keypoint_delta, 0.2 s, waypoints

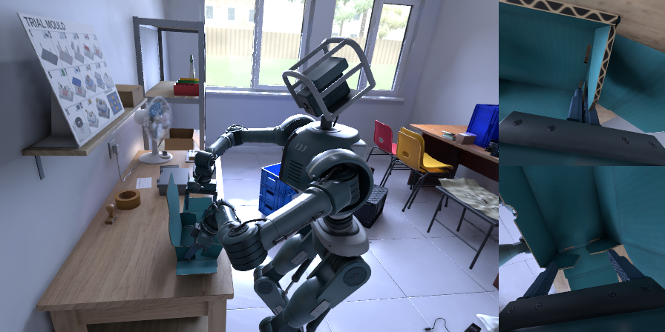R -165 614 1012, -8 100 -1, -99 -8 -10, 94. L -170 671 794, -54 84 -5, 10 0 -100, 3. Base. Camera 703, 2 38 92, 100 -6 0

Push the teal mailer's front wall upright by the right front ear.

R493511499517494502508506501 L499503501502502493501503502 B500500500
